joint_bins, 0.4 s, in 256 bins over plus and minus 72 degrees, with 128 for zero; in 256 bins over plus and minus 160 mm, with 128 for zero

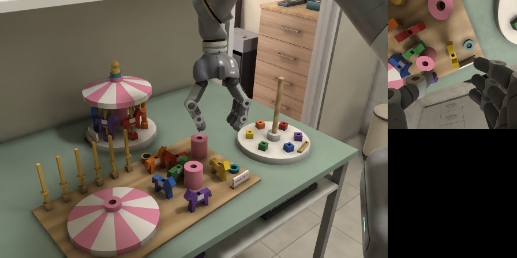R joints -2 40 -44 101 11 76 72, 497 -241 177, -13 15 -98, -85 -52 3, 64, tips 0 -44 176, 30 42 178, 0 42 178, -30 42 178. Torso joints 830. Base. Camera 273 569 635, 29 -82 -50, -94 -34 1

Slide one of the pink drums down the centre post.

118 136 135 126 131 117 129 106 128 128 128 128 128 128 128 128 128 128 128 128 128 128 128 128
